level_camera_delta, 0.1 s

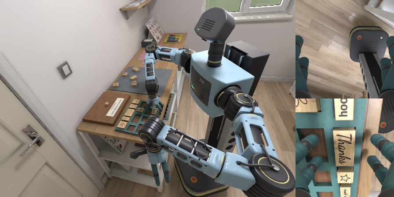R -44 743 753, 0 100 0, 94 0 -34, 71, tips 19 -44 131, 19 44 131, -19 44 131, -19 -44 131. L -33 596 295, 0 100 0, -22 0 98, 112, tips 19 66 131, 19 -66 131, -19 -66 131, -19 66 131. Base. Camera 777, -8 64 77, 99 12 0

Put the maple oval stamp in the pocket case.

R498477504500500500501t500500500i500501500m500500500r500500500 L500500500 B500500500
